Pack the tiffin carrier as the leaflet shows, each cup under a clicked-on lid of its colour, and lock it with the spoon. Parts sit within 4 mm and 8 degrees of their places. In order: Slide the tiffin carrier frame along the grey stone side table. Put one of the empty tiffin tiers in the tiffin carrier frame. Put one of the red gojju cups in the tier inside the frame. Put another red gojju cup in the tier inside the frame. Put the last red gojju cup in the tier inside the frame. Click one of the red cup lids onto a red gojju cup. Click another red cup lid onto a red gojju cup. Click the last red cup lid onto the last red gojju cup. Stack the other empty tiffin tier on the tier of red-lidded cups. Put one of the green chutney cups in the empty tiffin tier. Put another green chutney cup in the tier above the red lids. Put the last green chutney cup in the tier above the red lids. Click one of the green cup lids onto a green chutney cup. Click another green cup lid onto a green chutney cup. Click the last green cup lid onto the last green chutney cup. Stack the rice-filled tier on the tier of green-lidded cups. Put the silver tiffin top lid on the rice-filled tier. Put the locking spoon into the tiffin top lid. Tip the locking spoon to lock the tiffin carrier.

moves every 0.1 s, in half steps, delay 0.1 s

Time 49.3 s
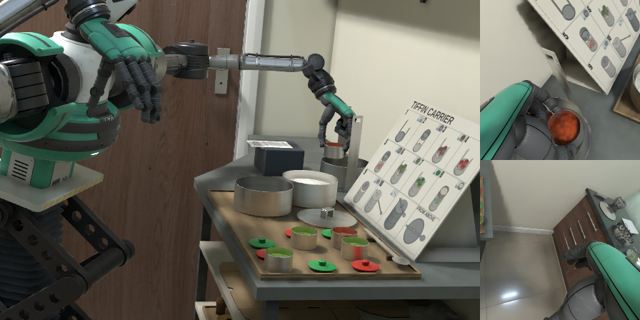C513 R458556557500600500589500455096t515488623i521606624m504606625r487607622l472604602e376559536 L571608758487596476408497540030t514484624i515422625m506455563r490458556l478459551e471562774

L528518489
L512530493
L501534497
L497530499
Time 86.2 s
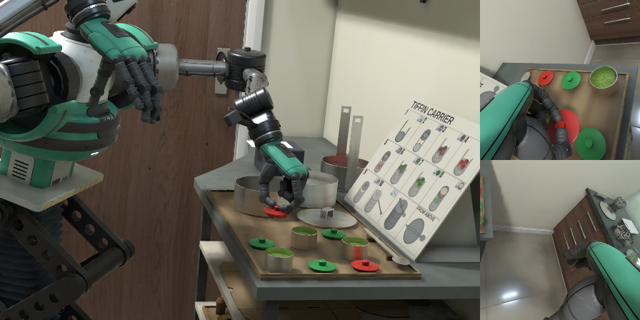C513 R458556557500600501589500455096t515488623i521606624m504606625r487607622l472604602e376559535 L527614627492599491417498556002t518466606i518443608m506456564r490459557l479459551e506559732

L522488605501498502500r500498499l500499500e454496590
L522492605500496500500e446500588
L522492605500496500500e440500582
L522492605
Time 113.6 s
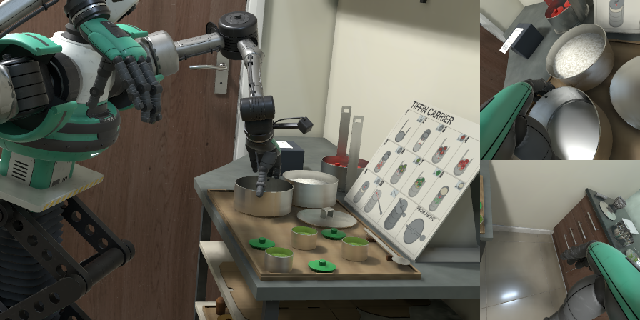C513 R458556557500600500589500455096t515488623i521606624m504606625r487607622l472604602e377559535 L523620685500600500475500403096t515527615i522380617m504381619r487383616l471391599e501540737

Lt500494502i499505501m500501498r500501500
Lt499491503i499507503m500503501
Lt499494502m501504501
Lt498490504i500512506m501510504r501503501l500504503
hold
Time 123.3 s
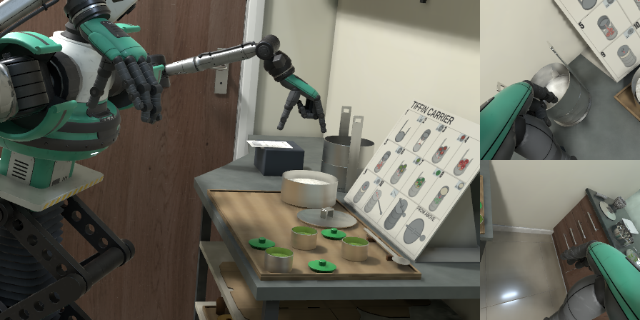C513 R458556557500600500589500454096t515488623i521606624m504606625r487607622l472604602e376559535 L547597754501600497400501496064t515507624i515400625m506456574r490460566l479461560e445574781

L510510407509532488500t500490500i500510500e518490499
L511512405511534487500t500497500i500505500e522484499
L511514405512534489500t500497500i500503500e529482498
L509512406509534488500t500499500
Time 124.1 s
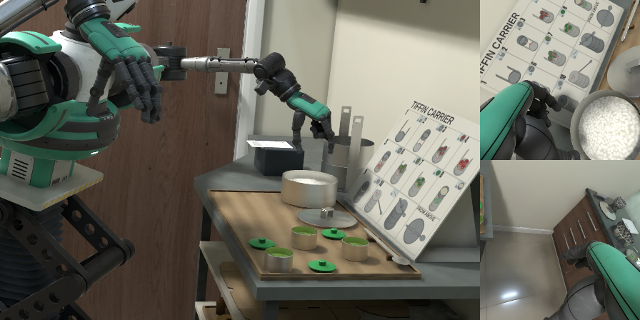C513 R458556557500600500589500455096t515488623i521606624m504606625r487607622l472604602e376559535 L552602714520598509412514545043t515493625i515415626m506456574r490460565l479461559e457565779

L510512412510534490500
L510512412509534488500i500496500
L510512412509534488500
L510512412509536488500
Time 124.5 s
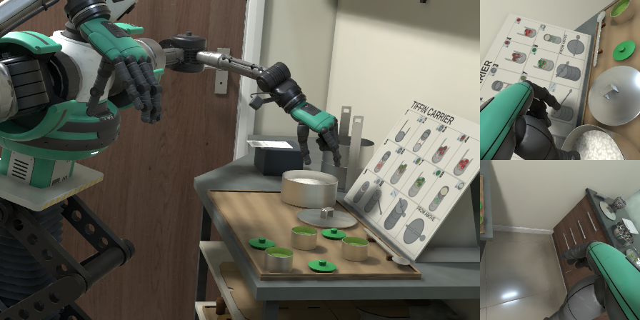C513 R458556557500600500589500454096t515488623i521606624m504606625r487607622l472604602e376559535 L555605695530595510428516567044t515494625i515412626m506456575r490460566l479461559e469557775

L510510412509536488500
L510510412509534488500
L510512412511534487500
L510512412511534487500
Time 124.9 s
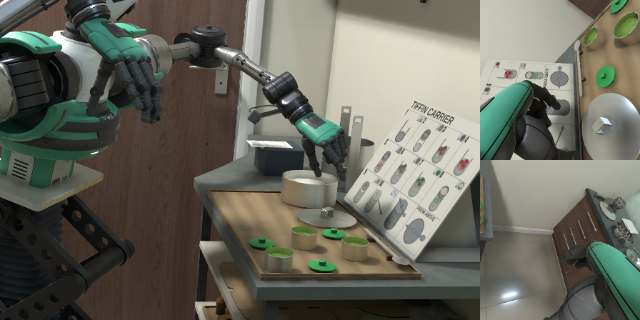C513 R458556557500600500589500454096t515488623i521606624m504606625r487607622l472604602e376559535 L557608676540591508449515585044t515494625i515412626m506456575r490460566l479461559e482551766

L510510412509534488500
L510510412509534488500
L511512414509534488500
L511512414509534488500e542480431
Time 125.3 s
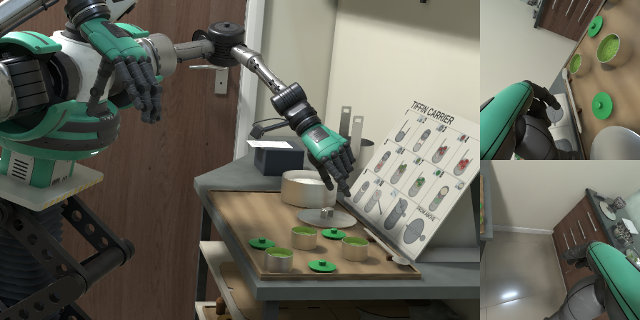C513 R458556557500600500589500454096t515488623i521606624m504606625r487607622l472604602e376559535 L559610656550587504474510596044t515494625i515412626m506456575r490460566l479461559e493548753

L512512411509534488500
L511510409511534487500
L511514409511534487500
L512512411509534488500
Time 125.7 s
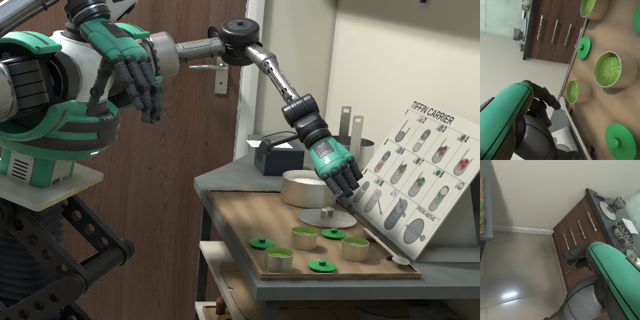C513 R458556557500600500589500454096t515488623i521606624m504606625r487607622l472604602e376559535 L562613636557582497500503600044t515494625i515412626m506456575r490460566l479461559e502544736

L511510418509530491500
L509508433507524492500e513504438
L506506453503516494500
L503502477501508497500
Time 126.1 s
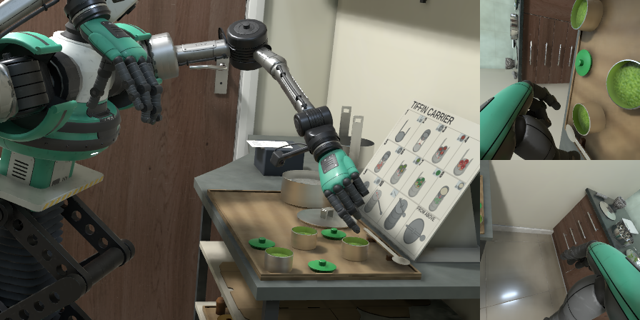C513 R458557557500600500589500454096t515488623i521606624m504606625r487607622l472604602e376559535 L564616620562578490520496598044t515494625i515412626m506456575r490460566l479461559e507544720

hold
hold
hold
L498518501
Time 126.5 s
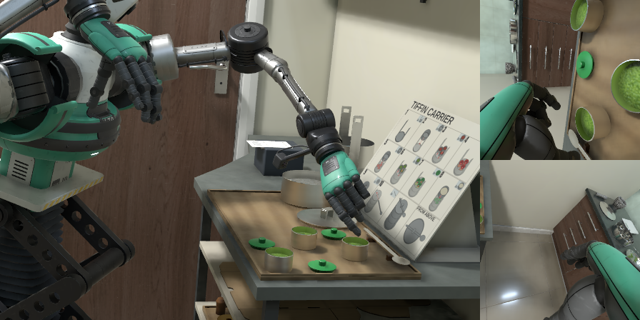C513 R458556557500600500589500455096t515488623i521606624m504606625r487607622l472604602e376559535 L564616618562578489522496597044t515494625i515412626m506456575r490460566l479461559e507545717

L497538502
L497542502
L499536503t500499500i500501500e504526500
L498524501t500497500i500504500e504526503
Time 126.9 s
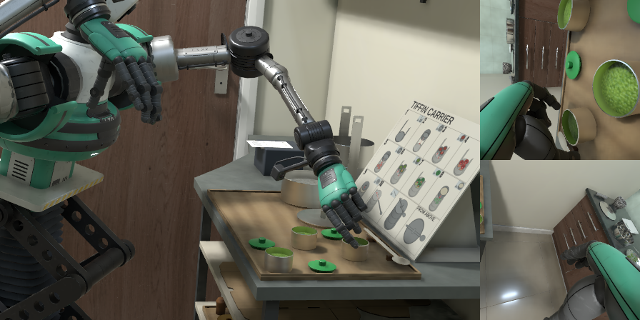C513 R458556557500600500589500454096t515488623i521606624m504606625r487607622l472604602e376559535 L563623618562578489522496597044t515494625i515412626m506456575r490460566l479461559e508547716

L498516501
Li500504500
L500502500t500498500i500504500
Lt500498500i500504500
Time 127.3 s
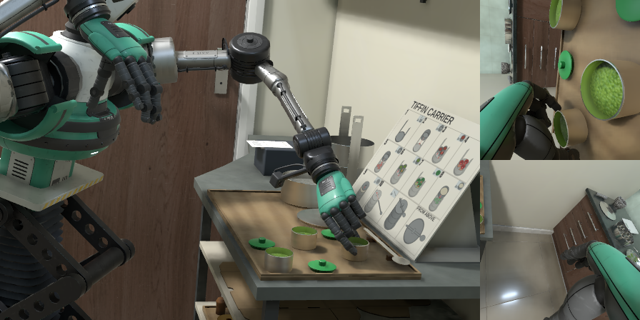C513 R458556557500600500589500455096t515488623i521606624m504606625r487607622l472604602e376559535 L563626618562578489522496597039t515491625i515417626m506456575r490460566l479461559e508551717

Lt500498500i500504500
Lt500497500i500505500
Li500505500
Lt500497500i500505500
Lt500496500i500501500
L500494500t500497499i500504499m500500499
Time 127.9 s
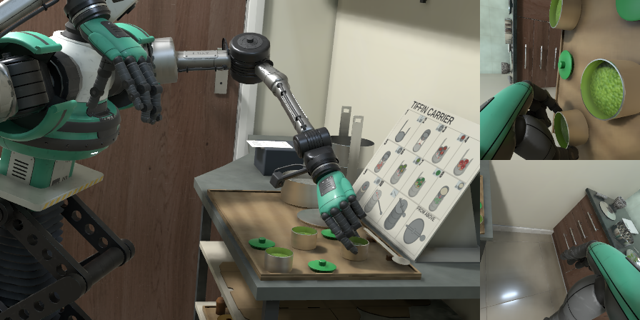C513 R458556557500600500589500454096t515488623i521606624m504606625r487607622l472604602e376559535 L563626618562578489522497597033t515488625i515423626m506456575r490460566l479461559e508551717

L498474501t500492499i501510498m500500497r500500498l500500498
L499452503t501487498i502516497r500500497
L500444516t501486499m500500497l501500497
L497448536500498500500t501484498i501515497m500500497r500500497
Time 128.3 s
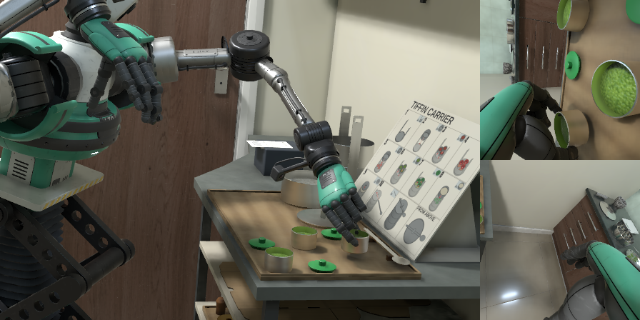C513 R459556557500600500589500454096t515488623i521606624m504606625r487607622l472604602e376559535 L563621619562578489522497597031t515487624i515425625m506456572r490460564l479461558e508549718

L498462565500496500500m500500497r500500497l501499497e484474557
L496476592500494500500m500500497
L496482603500492500500m500500497r500500497l500500498
L497482605501492502500m500500497l500500498
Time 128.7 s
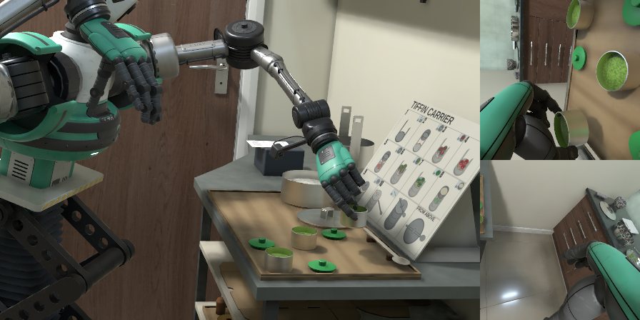C513 R458557557500600501589500455096t515488623i521606624m504606625r487607622l472604602e376559535 L563612632562578490519497598031t515487624i515425625m506456569r490460561l479460555e504544731

L496482603501494502500m500500497r500499497l500500498
L496480603501492502500e454506581
Re495496503 L496480603501492502500t500485498m500499497r500499498l500499498e447506578
L496480603500492500500e442514573
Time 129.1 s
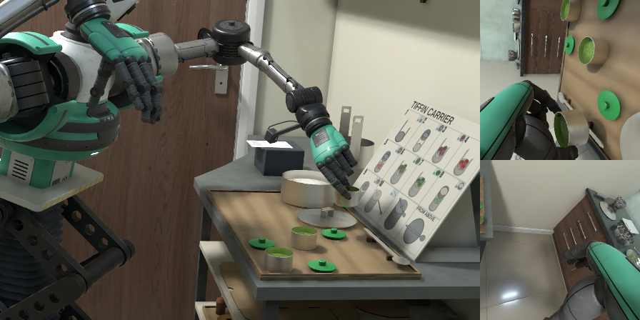C513 R458556557500600501589500455096t515488623i521606624m504606625r487607622l472604602e376559535 L562608654563578494514497599031t515487624i515425625m506456565r490459558l479460553e495546750

L495484606501492502500e439526571
L497478605503492501500r499499499l500499499e438528565
L497480605503492501500e436532554
L497480605501492502500e436532549
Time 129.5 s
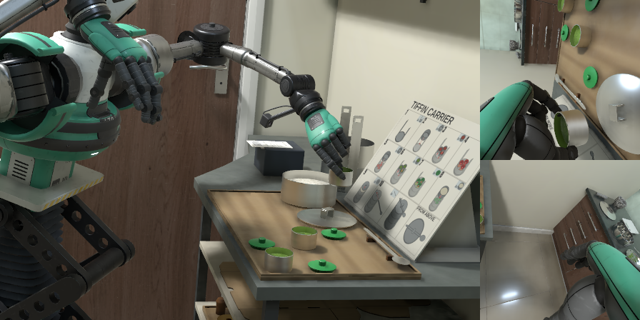C513 R459556557500600501589500455096t515488623i521606624m504606625r487607622l472604602e376559536 L562604677563578498508496600031t515487624i515425625m506455563r490459557l478459551e482550765

L497482605501492502500r500498499
L497480605500492500500
L497482605500492500500
L497480605501492502500
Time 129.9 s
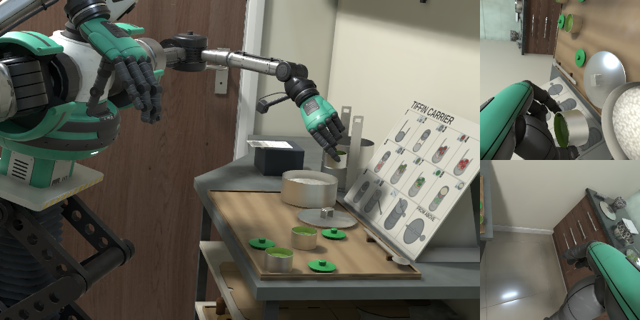C513 R458556557500600501589500455096t515488623i521606624m504606625r487607622l472604602e376558536 L561599699563578501503497600031t515487624i515425625m506455563r490457556l478458550e468558775

L498480604501492502500
L498480604501492502500e456536511
L497482605501492502500e462534510
L497484605500492500500
